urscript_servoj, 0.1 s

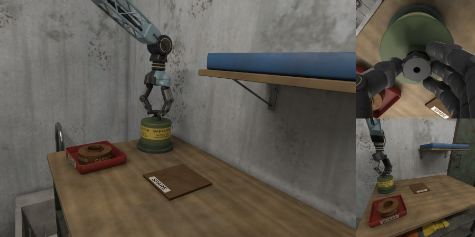R joints -25 57 -21 67 20 60 53, 879 206 172, -1 0 -100, 64 -76 -1, 38, tips 0 -30 176, 30 23 177, 0 32 179, -30 24 177. Torso joints 592. Camera 360 -613 379, 60 76 -24, 79 -61 6
servoj([-0.4364, 0.9961, -0.3640, 1.1694, 0.3534, 1.0494, 0.9166])
rq_move(191)
set_thumb([0.000, -0.030, 0.176])
set_index([0.030, 0.023, 0.177])
set_middle([0.000, 0.032, 0.179])
set_ring([-0.030, 0.024, 0.177])
set_torso([0.592])

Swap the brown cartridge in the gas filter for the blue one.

servoj([-0.4820, 1.0143, -0.4547, 1.1667, 0.4413, 1.0596, 1.3017])
rq_move(215)
set_thumb([0.000, -0.025, 0.174])
set_middle([0.000, 0.022, 0.176])
set_ring([-0.030, 0.023, 0.177])
